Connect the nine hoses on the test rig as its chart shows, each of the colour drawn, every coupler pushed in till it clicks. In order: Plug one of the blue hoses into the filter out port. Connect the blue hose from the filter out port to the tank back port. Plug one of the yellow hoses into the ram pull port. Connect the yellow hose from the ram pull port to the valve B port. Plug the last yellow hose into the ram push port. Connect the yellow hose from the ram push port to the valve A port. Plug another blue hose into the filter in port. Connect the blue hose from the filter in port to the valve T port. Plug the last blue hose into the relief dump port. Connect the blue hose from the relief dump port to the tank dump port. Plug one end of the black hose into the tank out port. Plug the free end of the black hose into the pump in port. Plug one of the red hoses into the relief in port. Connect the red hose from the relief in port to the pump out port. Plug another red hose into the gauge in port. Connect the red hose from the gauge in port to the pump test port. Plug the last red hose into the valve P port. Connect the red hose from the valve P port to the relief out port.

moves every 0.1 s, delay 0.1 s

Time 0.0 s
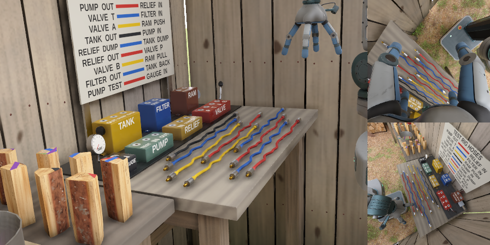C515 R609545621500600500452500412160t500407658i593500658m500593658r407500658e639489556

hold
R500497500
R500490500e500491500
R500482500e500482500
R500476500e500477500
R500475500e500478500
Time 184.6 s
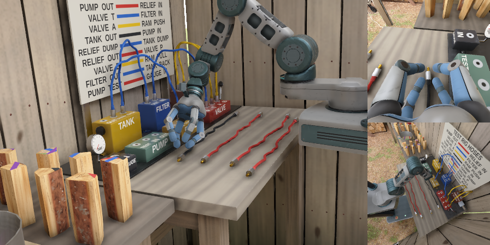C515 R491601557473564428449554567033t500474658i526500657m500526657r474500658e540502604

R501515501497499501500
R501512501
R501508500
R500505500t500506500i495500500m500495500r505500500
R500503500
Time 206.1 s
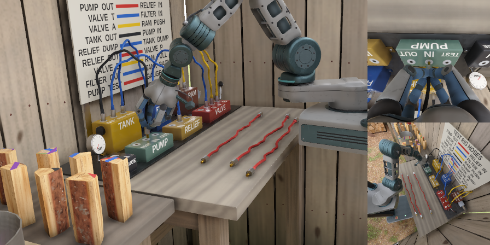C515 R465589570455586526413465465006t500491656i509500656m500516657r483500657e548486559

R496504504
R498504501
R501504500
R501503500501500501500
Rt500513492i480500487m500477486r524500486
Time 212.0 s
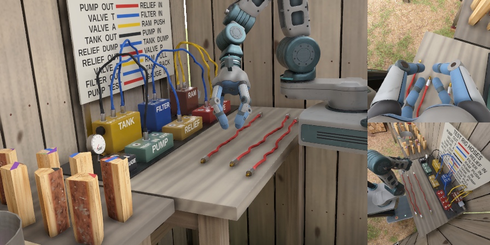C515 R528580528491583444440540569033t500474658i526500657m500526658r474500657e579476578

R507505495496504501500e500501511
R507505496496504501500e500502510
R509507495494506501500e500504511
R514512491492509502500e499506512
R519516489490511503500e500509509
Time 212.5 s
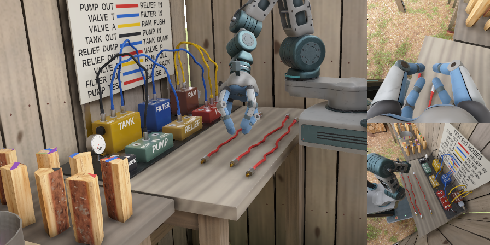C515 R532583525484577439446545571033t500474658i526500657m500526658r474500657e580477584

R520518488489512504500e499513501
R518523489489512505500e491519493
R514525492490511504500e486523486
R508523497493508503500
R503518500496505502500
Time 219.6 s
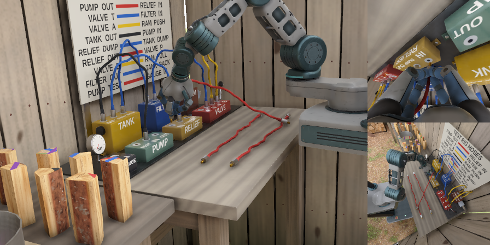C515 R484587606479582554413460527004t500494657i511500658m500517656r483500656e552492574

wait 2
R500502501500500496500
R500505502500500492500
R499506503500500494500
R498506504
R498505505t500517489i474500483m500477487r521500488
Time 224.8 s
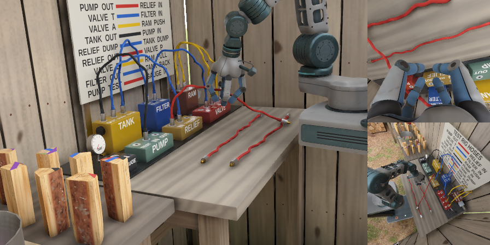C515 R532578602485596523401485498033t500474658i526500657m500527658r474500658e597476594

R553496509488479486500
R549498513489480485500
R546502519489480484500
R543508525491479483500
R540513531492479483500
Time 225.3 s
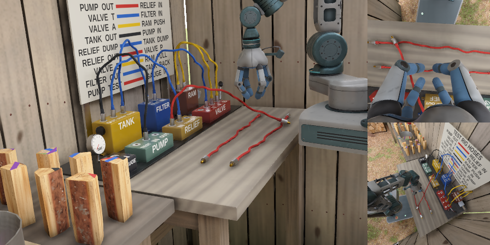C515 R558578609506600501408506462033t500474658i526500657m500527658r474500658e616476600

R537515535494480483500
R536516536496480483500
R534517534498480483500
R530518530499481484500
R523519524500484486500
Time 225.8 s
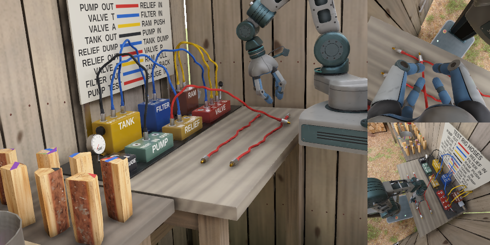C515 R578586627536593500433526431033t500474658i526500657m500527658r474500658e606477605

R516521516501487489500
R509521509502491492500
R503519504502494495500
R500515501
R500510500501498499500
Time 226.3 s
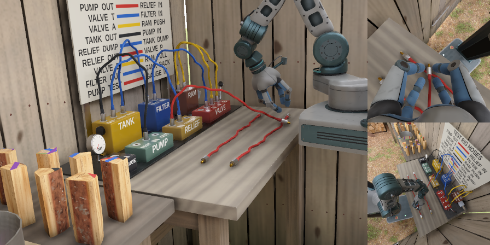C515 R585596633549587508451535420033t500474658i526500657m500527658r474500658e592482609

R500505500
hold
hold
hold
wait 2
R500505499500499500500
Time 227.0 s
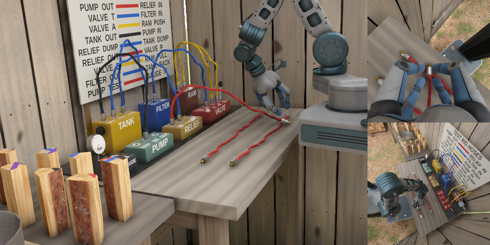C515 R585598633550586509452536420033t500474658i526500657m500527658r474500658e589484609

R499509498
R499514498499498500500
R499517498
R500516499
R500512500
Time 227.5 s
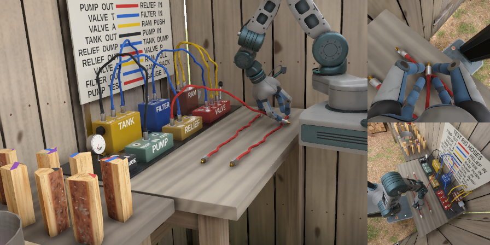C515 R584604633550586510454535418033t500474658i526500657m500527658r474500658e585486610

R500506500
hold
hold
Rt500505500i496500500m500494500r505500500
hold
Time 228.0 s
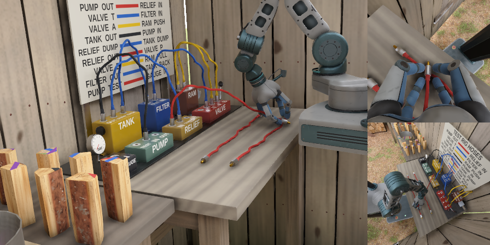C515 R584607633550586510454535418032t500475658i525500657m500526658r475500658e582488611

Rt500506500i496500500m500494500r505500500
Rt500506500i495500500m500494500r505500500
Rt500506500m500494500r505500500
Rt500506500i495500500m500494500r505500500
Rt500506499i495500500m500499499r500500499
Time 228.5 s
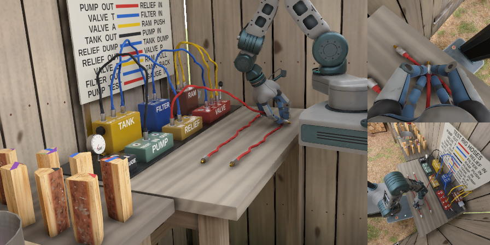C515 R584607633550586510454535418016t500483658i519500657m500518658r480500658e582488611

Rt500506500i495500500m500500499r500500499
Rt500505500i495500500
Rt500505500i495500500
Rt500499500i495500500
Ri495500500
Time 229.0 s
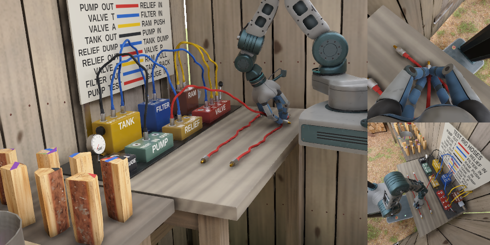C515 R584607633550586510454535418011t500490658i513500658m500520658r480500658e582487611

Ri494500499
Rt500502499m500498499
Rt500510495i487500492m500486493r513500494
Rt500518490i476500483m500474485r524500486
Rt500522486i468500476m500467479r532500480
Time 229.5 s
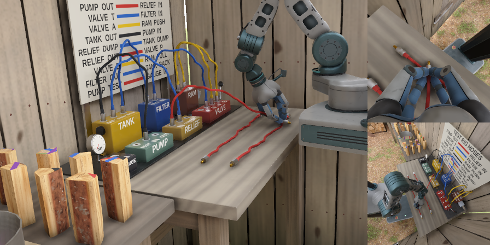C515 R584607633550586510454535418009t500490657i510500658m500518657r481500657e582488611

hold
hold
R500493500500500501500
R499485500500501502500
R495476497500502504500
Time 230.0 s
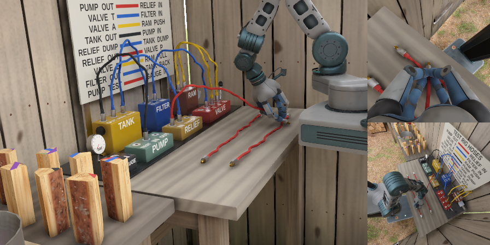C515 R584604633549587509454535419005t500492656i509500657m500516657r483500656e583487611

R488471494499503505500t500515491i477500484m500477486r522500487
R477472488499504507500i477500485
R466477484498505509500t500517490i474500482m500474484r525500485
R457483480498506510500t500519488i471500479m500471481r528500482e508497495
R453487478499506510500i470500478m500470480r530500481
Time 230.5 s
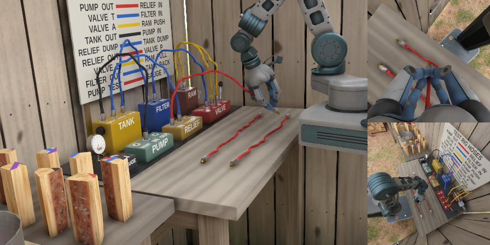C515 R572591627538592505444527422005t500492656i509500657m500516657r483500656e595480606

R452488477499506511500
R450489476499506511500
R451489476499506511500
R451488476499506512500
R451488477500506512500
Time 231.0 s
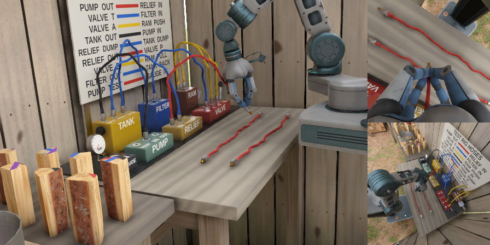C515 R544585612517599500431512429005t500492656i509500657m500516657r483500656e591480603

R451489477500506512500t500517489i473500480m500473482r527500483
R452489476500506511500t500514492i479500486m500478487r521500488
R452488476500506511500i477500485m500477486r522500487
R451488476501506511500i478500486m500478487r521500488
R451489477501506512500
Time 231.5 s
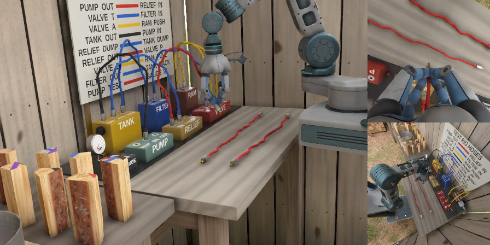C515 R520579601499600500423499436006t500491656i509500657m500516657r483500657e585480599

R452490476502505512500t500515491i477500485m500477486r523500487
R452489476502505511500
R451488476502506511500t500514492i478500486m500478487r521500488
R451490477502506511500
R454496480503506512500t500516490i475500483m500475485r524500485
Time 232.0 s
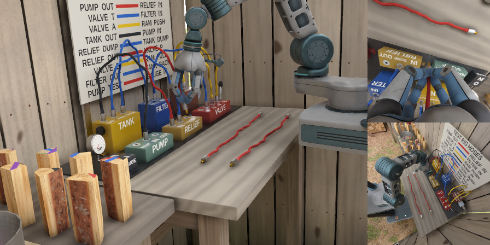C515 R491573587477597505418484446006t500491656i509500657m500516657r483500657e572482590

R458504484503506512500t500515491i477500484m500477486r523500486
R465515491503505510500t500517490i474500482m500474484r525500485
R473524498503504508500t500519488i471500479m500471481r528500482e482514493
R483527502502503506500i470500478m500470480r530500481
R491525504501502505500
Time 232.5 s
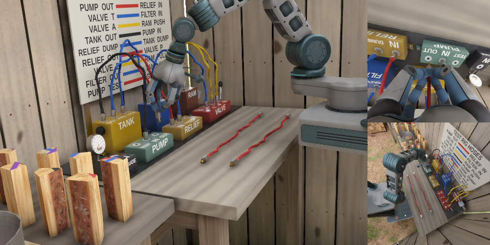C515 R473581582463592512417473452005t500492656i509500657m500516657r483500656e561488584

R496518503t500517489i473500481m500473483r526500483
R499511502t500515491i476500484m500476485r523500486
R500505501t500513492i478500486m500478487r521500488
hold
hold
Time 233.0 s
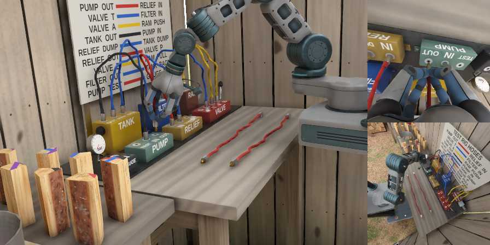C515 R472586583461591513417471452006t500492656i509500657m500516657r483500657e559490584

Rt500514492
hold
Ri478500486
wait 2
R501503500501500500500
R502505500501500501500
R500506500
R498506501
R495506502
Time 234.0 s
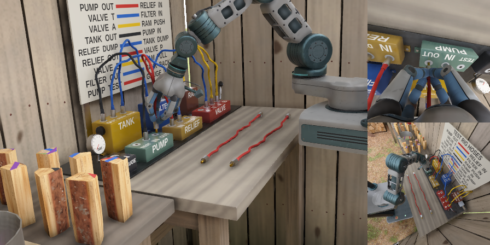C515 R472588583460590513417470452006t500492656i509500657m500516657r483500657e559490584

R495506502
R497505501
R500504500
R501503500t500515491i477500484m500477486r522500486
Rt500517490i474500482m500474484r525500485
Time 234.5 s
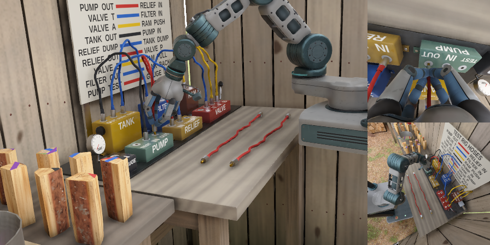C515 R471590584459590513418470452006t500492656i509500657m500516657r483500657e557492584

Rt500519488i471500479m500471481r528500482
Ri470500478m500470480r529500481
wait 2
R500505500t500527480i460500464m500459467r540500468
R500509500t500530476i456500458m500455461r544500462
R500512500t500530476
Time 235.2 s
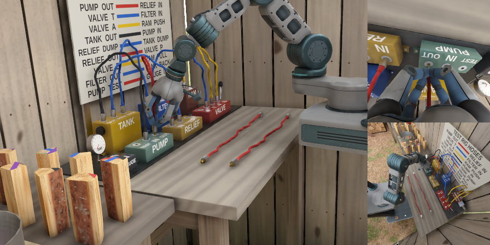C515 R471591584459590513418470452004t500492656i509500657m500516656r484500656e557492584

R500514500t500530476i456500457m500455460
R501513501r544500462
R501516501
R500519501
R500518500
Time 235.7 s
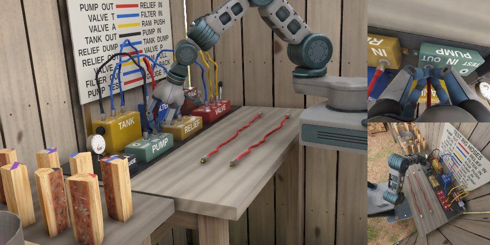C515 R471593584458590514418469452003t500493655i508500656m500516656r484500656e556493583

R501519500
Rm500455461
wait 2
R501510500t500526480i460500463m500459466r540500467
R500504500t500509492i480500483m500476484r523500484
R500503500t500489500i507500498m500501498r500500498
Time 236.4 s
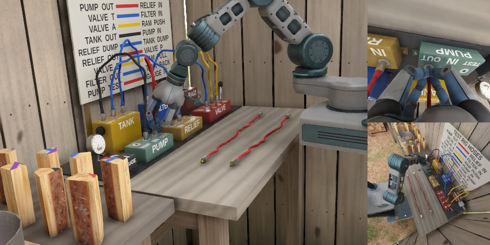C515 R471593584458590514418469452004t500493655i509500656m500516656r484500656e556493583

R500503500t500482502i517500501m500510501r491500501
Rm500511501r490500502
Rm500511502r490500502
Rm500508501r495500501
Rm500506501r499500500
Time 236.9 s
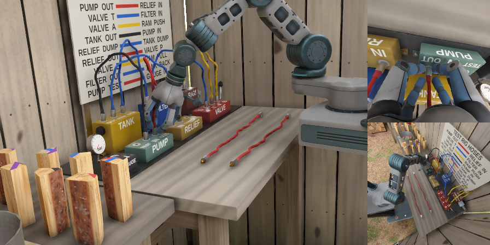C515 R471594584460591513417470452031t500475657i524500657m500525657r474500657e555493583

Rr502500500
Rm500502501
hold
R501497499m500500501
R504491499m500499500
R510483496m500499500
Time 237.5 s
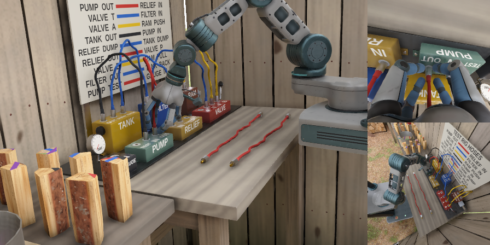C515 R471594584460591513417470452035t500474657i526500657m500529658r474500657e555493583

R518475492
R525474486499503498500m500499499
R530480481498507495500m500499499
R530490478497512492500m500498499
R528499477495517489500
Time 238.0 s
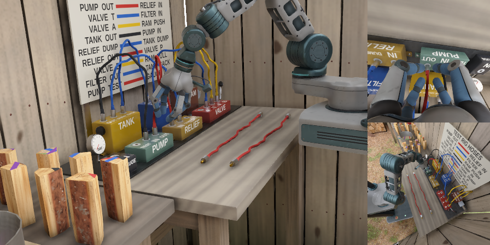C515 R482583578463592514415472456034t500474657i526500657m500527658r474500657e565486583

R526503479493520487500m500499500
R524504481491522486500
R523504482490524486500
R522504482488524486500
R522504483487523487500
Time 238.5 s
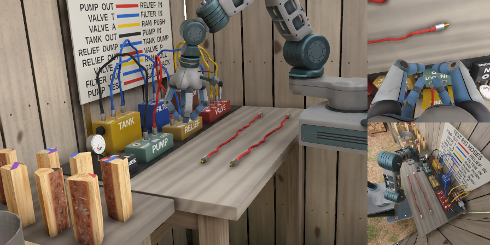C515 R496583567488599510401488493032t500474657i526500657m500526657r474500657e564485579

R522504484486523489500
R522504484485523490500
R522504484484523491500
R523504484483523492500
R523504484482523494500
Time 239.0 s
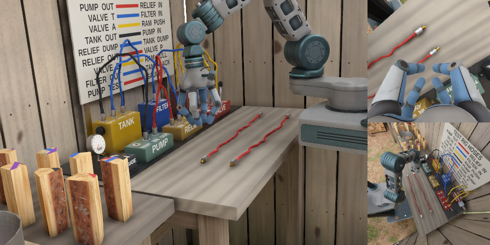C515 R508585558506599486406511534032t500474657i526500657m500526657r474500657e563485584

R523504484481523496500
R524504484481523497500
R524504484480523498500
R524504484480523500500
R523505484481522501500e520500514
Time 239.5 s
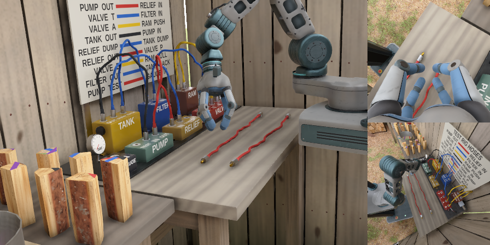C515 R520587548500589454428532561032t500474657i526500657m500526657r474500657e570483592

R523506485481522503500
R521509487482521504500
R515513490484520505500e501513508
R509518495487516505500e494521508
R506520499491511504500e487525506
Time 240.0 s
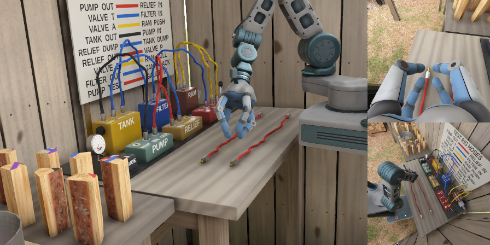C515 R530591540474570433452551571032t500474657i526500657m500526657r474500657e577485597

R502519500494507502500e488521504
R500514500497504501500e493515502
R500507501
hold
hold
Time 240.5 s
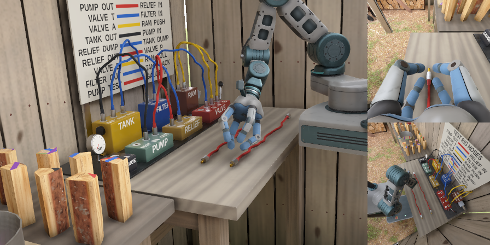C515 R531598540463562430458556572032t500474657i526500657m500526657r474500657e572494599

hold
hold
hold
R500505500
R500510500
R500515500
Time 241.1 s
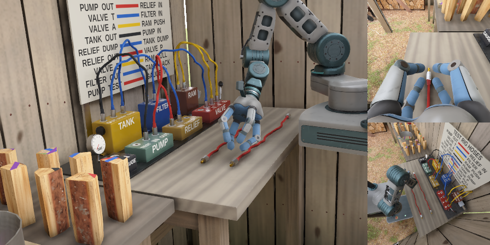C515 R531599540463562430458556572032t500474657i526500657m500526657r474500657e572495599

R500518500
R500517500500501500500
R500513500
R500508500
R500505500t500504500i496500500m500496500r505500500
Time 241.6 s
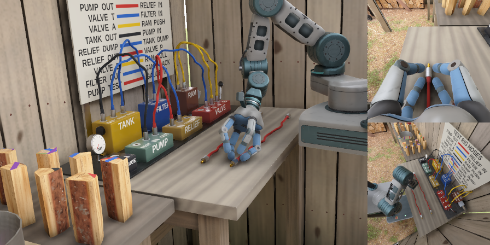C515 R531607540463562431459556572032t500474657i526500657m500526657r474500657e565502599

R500503500
R500503500i496500500m500496500r505500500
R500503500t500504500i495500500m500496500r505500500
R500503500t500504500m500496500r505500500
R500503500i495500500m500502501r499500500
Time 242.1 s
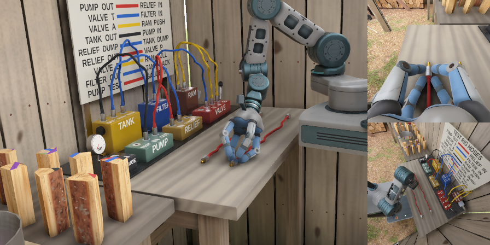C515 R531609540463562431459556572022t500479657i521500657m500520657r480500657e564503599

R500504500t500504500i495500500
R500505500t500504501i495500500
R500506500t500504500i495500500
Rt500505500i495500500
Rt500505500i495500500
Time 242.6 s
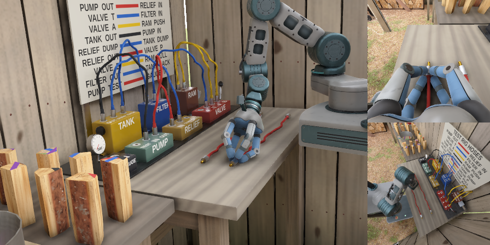C515 R531609540462561431459556572014t500485657i514500657m500519656r482500656e563504599

Rt500505500i495500500
Rt500505500i495500500
Rt500506499i494500499
Rt500507499i493500499
Rt500508499i492500499
Rt500508498i491500498
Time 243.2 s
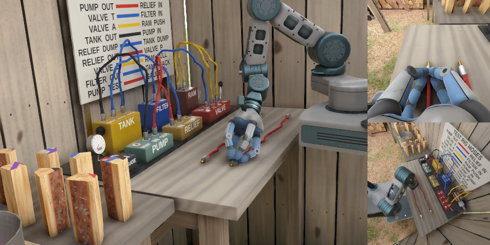C515 R531609540462561431459556572010t500490659i511500659m500519656r482500656e563504599

Rt500512493i483500490m500491496r510500496
Rt500521487i470500480m500479489r522500489
Rt500527482i462500471m500470482r531500481
Re501503500
hold
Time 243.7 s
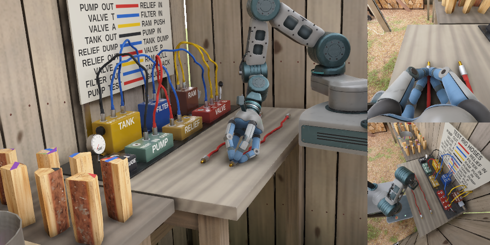C515 R531610540462561430459556572006t500491659i509500660m500517655r484500656e563504599

hold
hold
R500498500502500499500
R500492499504500498500
R499481498507500496500
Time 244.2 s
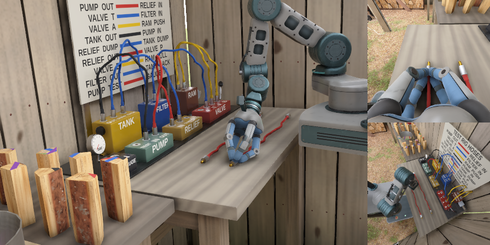C515 R531609540462562431459556572006t500492659i509500660m500517655r484500656e564504599

R496473498511499494500t500521487i470500479m500478488r522500487e531457483
R490471497516499491500i469500478m500477487r523500486e536457479
R483473495521500489500t500524485i466500476m500474485r526500484
R474478494523499488500t500526483i463500472m500471482r529500481
R468484492524497488500
